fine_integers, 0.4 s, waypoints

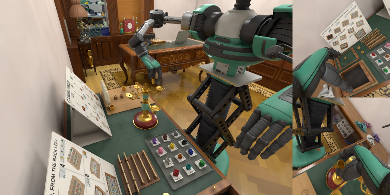R 388 -129 225, -1 -1 -100, -52 85 -1, 21, tips 15 31 124, 24 67 125, 6 66 125, -10 43 56, -22 41 51. L 395 430 315, 0 1 -100, -100 0 0, 96, tips 15 12 123, 21 -106 124, 4 -106 125, -13 -107 122, -28 -104 102. Base. Camera 734 544 579, -34 -77 -53, -91 41 0
38786,-12935,22470,8533,-30134,176,2132,1542,3054,12369,2413,6725,12512,585,6647,12481,-999,4250,5594,-2157,4140,5072,39484,42954,31510,-22158,22197,111,9600,1505,1203,12307,2109,-10567,12423,398,-10620,12530,-1253,-10690,12154,-2813,-10437,10222,0,0,0

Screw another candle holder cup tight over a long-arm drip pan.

41714,-3389,25864,13360,-28320,124,586,1727,4413,11957,2269,5858,12298,589,5979,12263,-1019,4261,5590,-2081,4059,5132,39471,42967,31461,-22165,22202,105,9600,1504,1203,12307,2109,-10567,12423,398,-10620,12530,-1253,-10690,12154,-2814,-10437,10222,2,4,1
